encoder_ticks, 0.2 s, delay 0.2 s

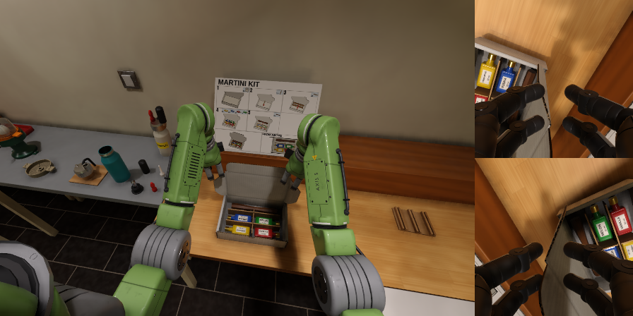R joints -11 -5 82 45 126 140 -19, 567 -104 1089, 22 5 -97, -89 41 -19, 19, tips 19 -18 146, 18 18 146, -18 17 146, -18 -18 146. L joints -2 -3 75 53 122 150 -34, 565 161 1086, 19 -8 -98, 91 40 15, 19, tips 18 18 147, 18 -17 147, -18 -17 146, -18 17 146. Torso joints 786. Base. Camera 113 12 1634, 69 11 -72, 15 -99 0
1925,1994,2980,2561,3485,3641,1831,19,19,-18,146,18,18,146,-18,17,146,-18,-18,146,2023,2018,2900,2650,3441,3756,1656,19,18,18,147,18,-17,147,-18,-17,146,-18,17,146,786,0,0,2048

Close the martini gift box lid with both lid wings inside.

1888,1948,3016,2598,3483,3577,1708,20,18,-18,146,18,17,146,-18,18,146,-18,-17,146,2084,2037,2928,2575,3503,3738,1432,20,18,18,147,18,-18,147,-18,-18,146,-18,18,147,786,0,0,2048
